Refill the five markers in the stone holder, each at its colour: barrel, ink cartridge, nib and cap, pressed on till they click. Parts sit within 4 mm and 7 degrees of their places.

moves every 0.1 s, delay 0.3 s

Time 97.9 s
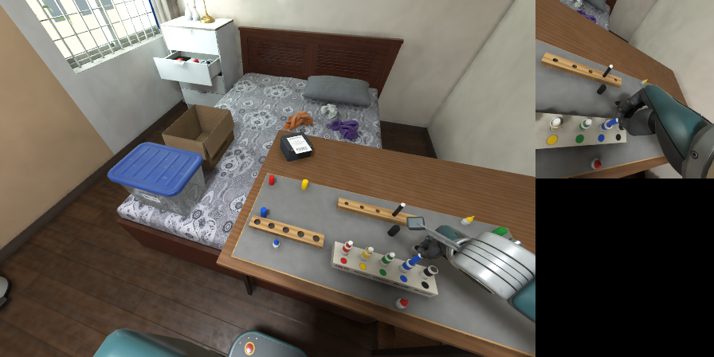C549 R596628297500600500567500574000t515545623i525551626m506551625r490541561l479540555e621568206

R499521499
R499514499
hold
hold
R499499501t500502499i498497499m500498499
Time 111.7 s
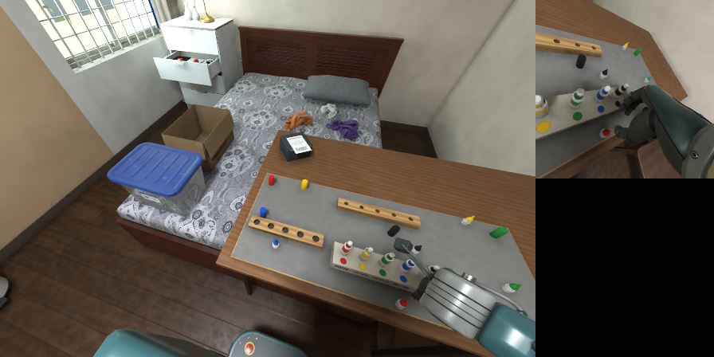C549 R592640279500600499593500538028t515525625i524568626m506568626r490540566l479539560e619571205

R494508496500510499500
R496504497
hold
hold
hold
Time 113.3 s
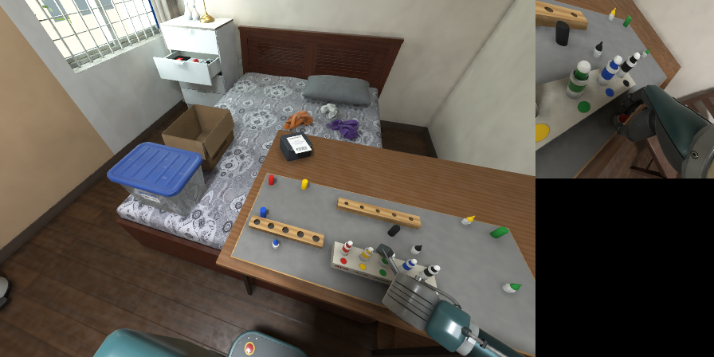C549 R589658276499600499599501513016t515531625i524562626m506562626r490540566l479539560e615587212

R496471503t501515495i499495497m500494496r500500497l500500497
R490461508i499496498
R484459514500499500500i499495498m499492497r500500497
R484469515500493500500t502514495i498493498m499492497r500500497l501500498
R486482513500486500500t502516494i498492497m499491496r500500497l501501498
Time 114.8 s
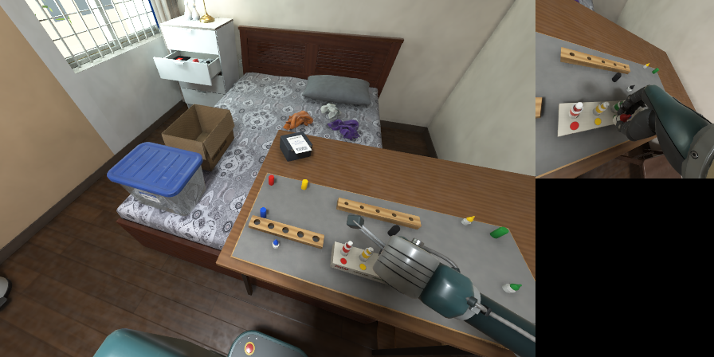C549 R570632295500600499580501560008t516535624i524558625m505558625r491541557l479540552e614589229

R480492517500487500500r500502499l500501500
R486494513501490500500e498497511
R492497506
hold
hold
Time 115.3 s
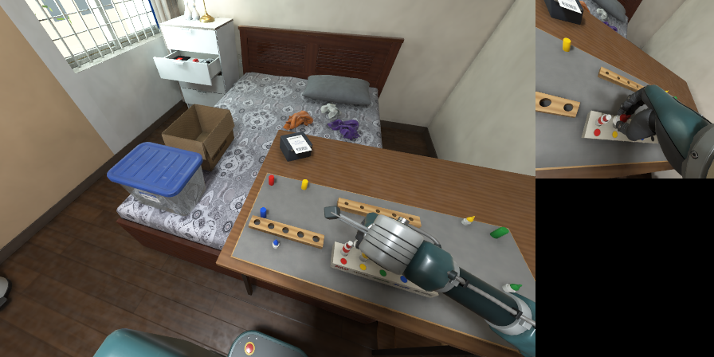C549 R558627306500600498557502582008t516535624i524558625m505558625r490542556l478541551e611592239

hold
R498506501501500499500t501518494i498491497m500491496
R498512501501500498500t501520492i498490496m500490495
R498513500
R498511500500500499500
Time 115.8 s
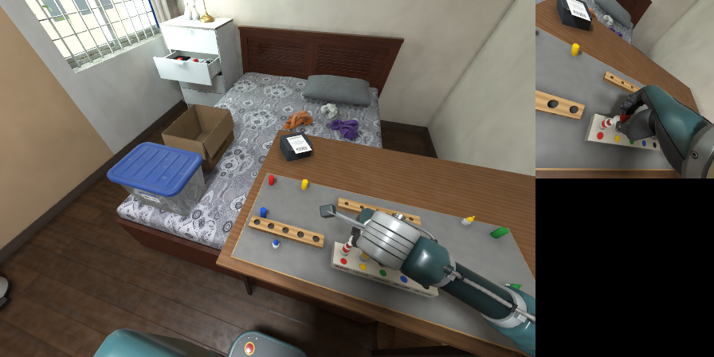C549 R556627308500600499554501584008t516535624i524558625m505558625r490543556l478542551e611591241

R498511499
R497512499
R498512499
R498512499
R499513499
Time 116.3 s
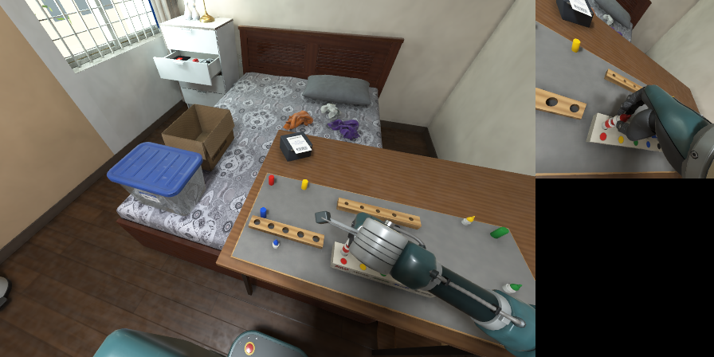C549 R556633309502600500554499584008t515535624i524558625m506558625r490543556l478542551e610594240

R499516498
R499516498
R499514497
R499508497
R499501498
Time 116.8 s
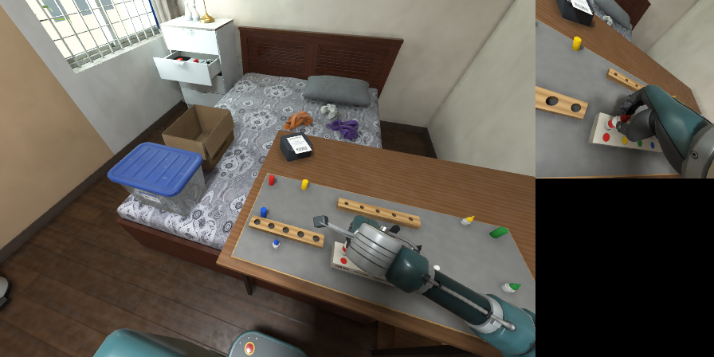C549 R556637310502600502554497584008t515533624i524556624m505557622r490543556l478542551e610596240

R498496499e502495502
R498492498
R498492498
hold
hold
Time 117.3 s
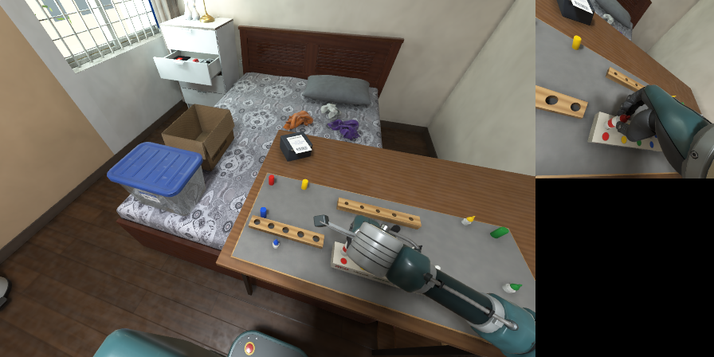C549 R556636309502600500554499584008t515534624i524557625m505557624r490543556l478542551e609595239

hold
R499503500
R499506500t502516495i498493498m500492497
R499505499t501505498i499498499m500497499
R498503499t500499500i500501500m500501500
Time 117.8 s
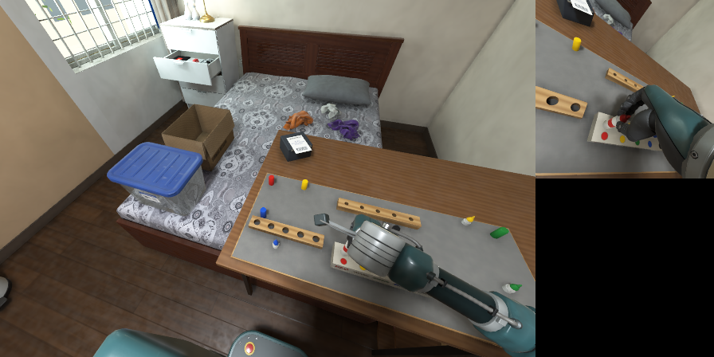C549 R556634308502600500554499584008t515534624i524557625m505558624r490543556l478542551e610594240

Rt499499500m500502500
R499501500t500499500i500502500m500503501
Rt500498500i500502500m500503501
R499499500t500495500i500507500m500507501r500499501l500499501
R499493499t500494500i500509500m500511501r500499502l500500503
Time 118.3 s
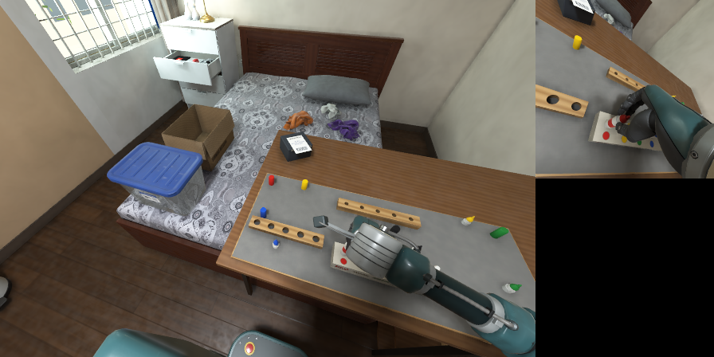C549 R556636308502600500554499584012t515532624i524559625m505558624r490543556l478542551e610595239

R499485499t500496500i500507500m501511501r500498506l500499504
R499477499m501504501r500499504l501498506
R498474499r500497504
R498478500m500498500r500498503l500499502
R499484500r500499503l500500502
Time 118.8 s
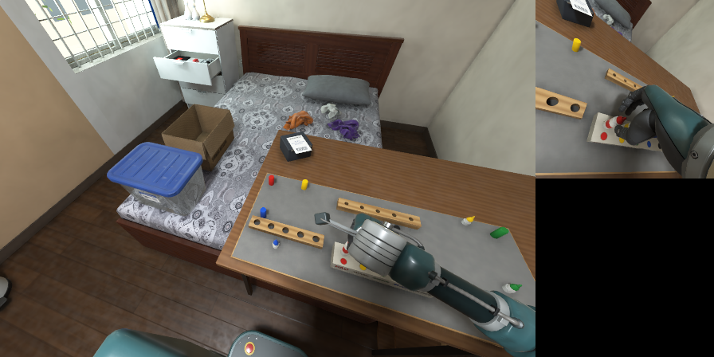C549 R556632308502600500554499584028t515526624i524568625m506570625r490541560l478541554e610594240

R499492499r500500502
Rr500500502
Rr500501502
Rl501499501
hold
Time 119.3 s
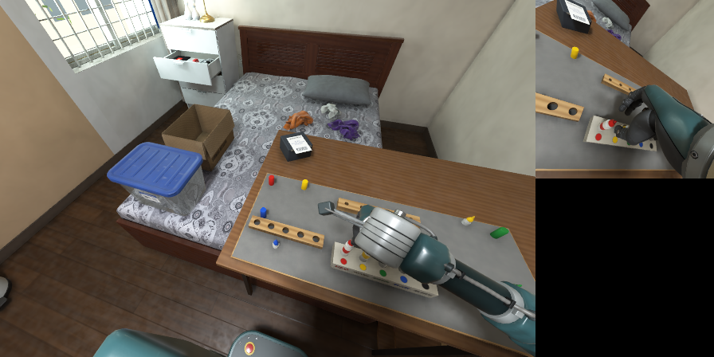C549 R556623308502600500554499584028t515526624i524568625m506568625r490539565l478540559e610591243

R497500501 B500498500
R494499501 B500496500
R492499502 B500493500
R490500502 B500490500
R487500503e494502513 B500487500
R486500503 B500486500
R485500504 B500486500
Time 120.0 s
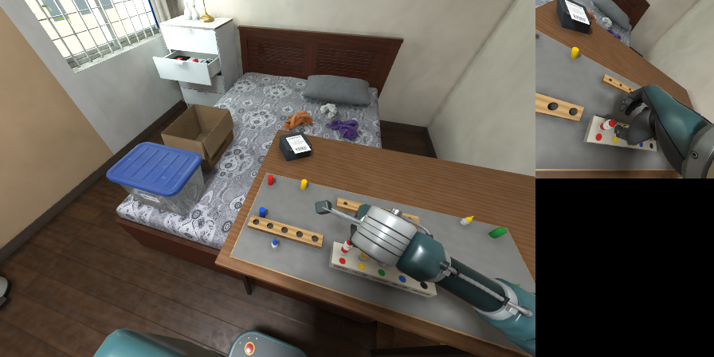C549 R554623309502600500554499584028t515526624i524568625m506568625r490540566l479539560e609593246

R485499504 B500486500
R485499504 B500486500
R486500503 B500487500
R488500503 B500489500
R490499502 B500491500
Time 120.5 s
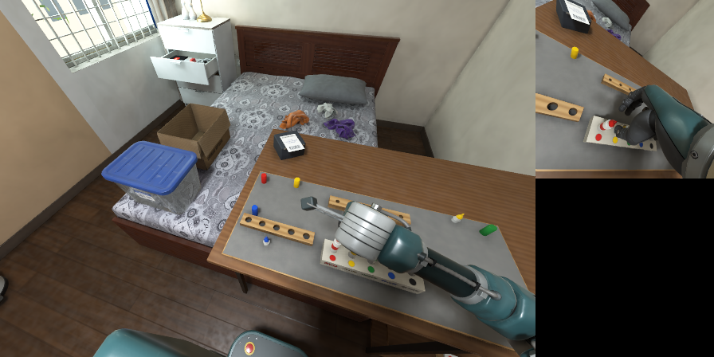C549 R547623311502600500554499584028t515526624i524568625m506568625r490540566l479539560e604595252

R493499501 B500494500
R496500500
R498500500
hold
hold
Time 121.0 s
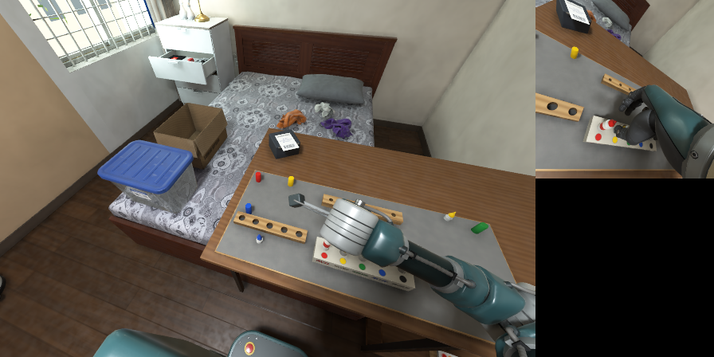C549 R542623313502600500554499584028t515526624i524568625m506568625r490540566l479539560e600597258

hold
hold
hold
R501500500
R513500503
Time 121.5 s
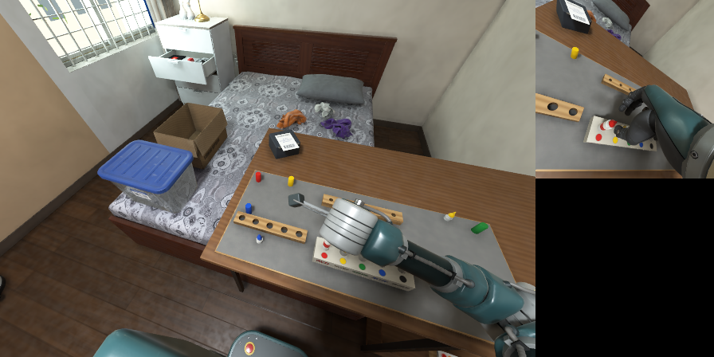C549 R542623313502600500554499584028t515526624i524568625m506568625r490540566l479539560e600597257

R527499506
R540499509
R547500512
R550500513
R550499512e520478469
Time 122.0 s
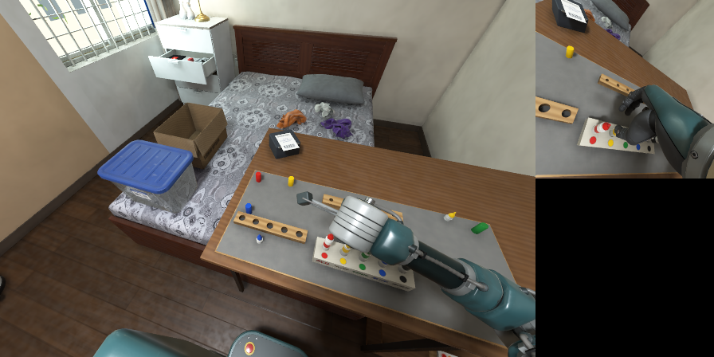C549 R548623314502600500554499584028t515526624i524568625m506568625r490540566l479539560e604595253

R550499512
R550499513
R550499513500500501500
R550499512
R550499512
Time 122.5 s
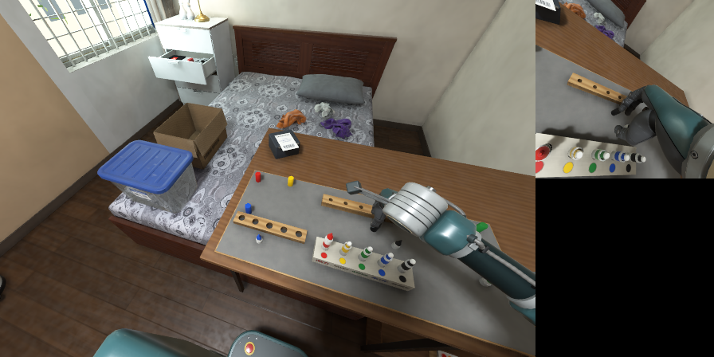C549 R575624322502600499554500584028t515526624i524568625m506568625r490540566l479539560e615584237

R550499512
R550499513
R549500513
R549503513
R549507512e500497506
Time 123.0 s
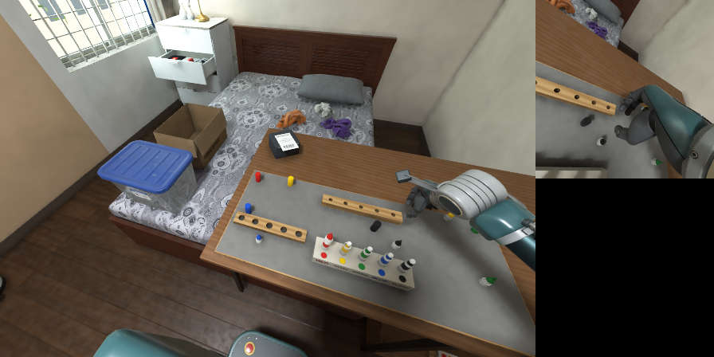C549 R603624329500600499553501585028t515526624i524568625m506568625r490540566l479539560e618579229

R547514511
R545519511501500500500
R543524511
R542527511
R541529510
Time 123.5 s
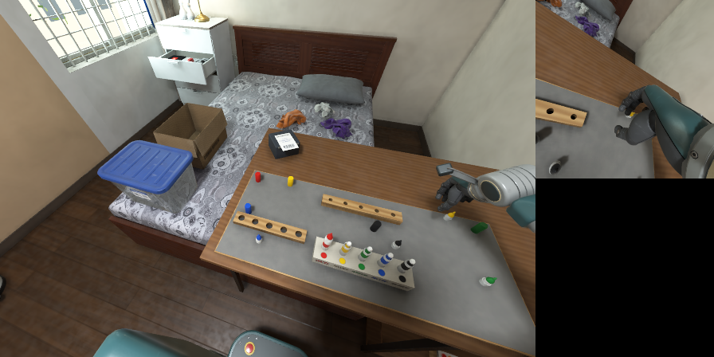C549 R630628336500600499553501585027t515526624i524568625m506568625r490540566l479539560e618577232

R539528510
R531522508
R521516506
R510508502
hold
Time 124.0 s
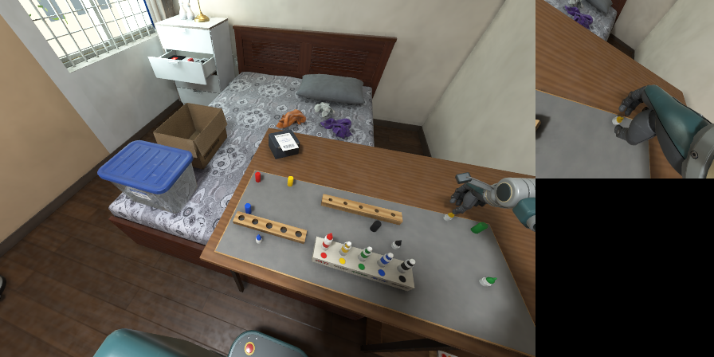C549 R654642342499600499553501585027t515526624i524568625m506568625r490540566l479539560e613583244

hold
R498499499500500500500
hold
hold
hold
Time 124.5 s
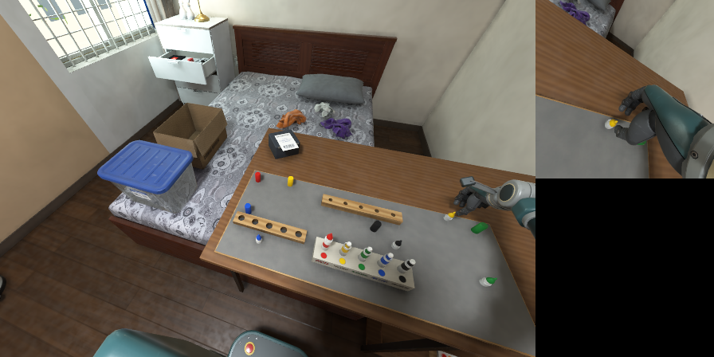C549 R660647344500600499553501585027t515526624i524568625m506568625r490540566l479539560e610584250

hold
R498498498
R497498498
hold
hold
hold
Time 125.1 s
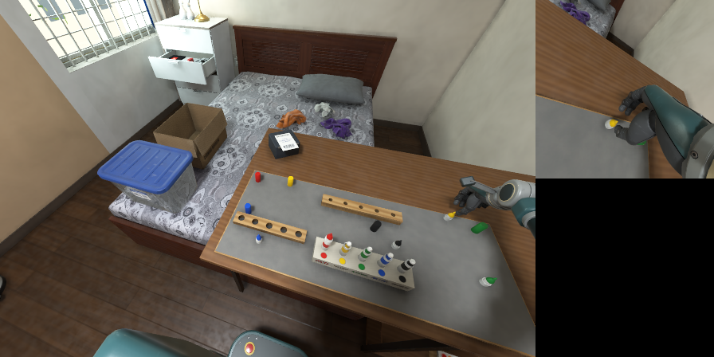C549 R660647344499600499553501585027t515526624i524568625m506568625r490540566l479539560e610584250

R499509498
R499519498
R499524498
R499522499t500502500i500499500m500498500
R498515499t500505500i500496500m500495500
R498506499
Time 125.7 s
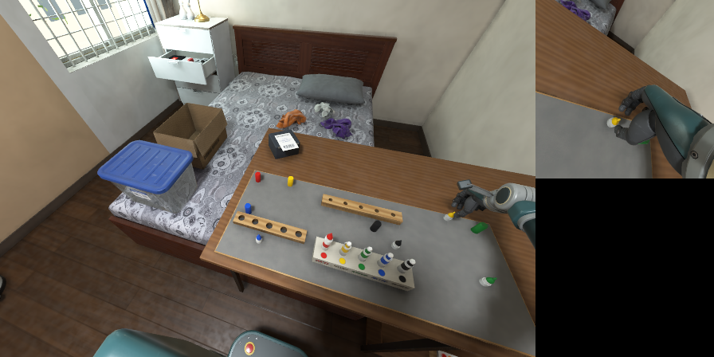C549 R660651343499600499553501585027t515526624i524568625m506568625r490540566l479539560e609586251

Rt500504500i500496500m500495500
Rt500504500i500496500m500495500
Ri500496500m500495500
R497496499t500504500i500496500m500495500
R495484498t500499500i500496500m500499500
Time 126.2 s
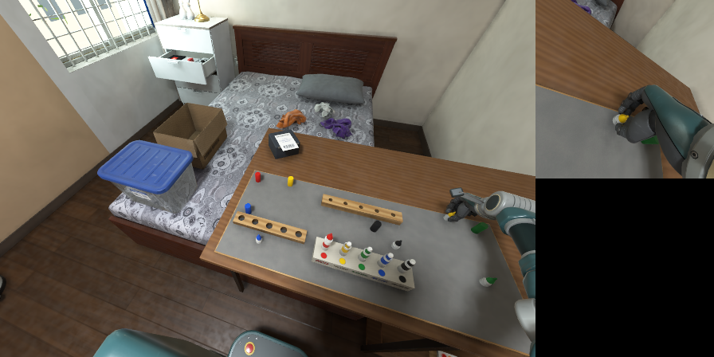C549 R660658343499600499553501585018t515530624i524564625m506563625r490540566l479539560e607588254

R491470496i500496500m500501500
R480463492t500506498i499499499m500497498l500500499e517487472
R465465488t501515496i499497499m500494498r500500497l500500498e518486466
R454475484t502520494i498495498m500491497l501500497
R448485483t502517495i499493498r500500497
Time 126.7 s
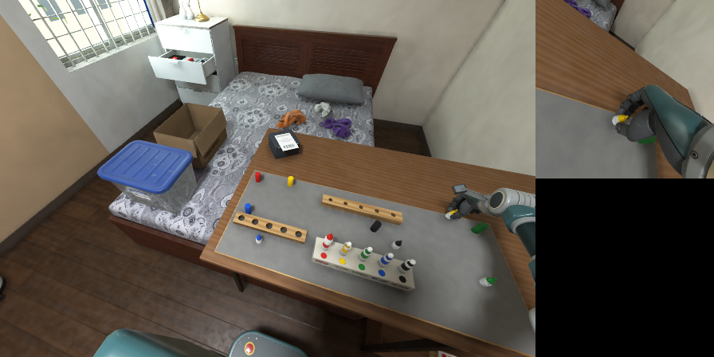C549 R658650342500600499553501585013t515531625i524559625m506559625r490540566l479539560e612585245

R446491483t501515495i498490497m499491496r500500497l501501497
R446492483r500500497
R447492482r500500497l500500498
R447492482r500500497l500500498
R446491483
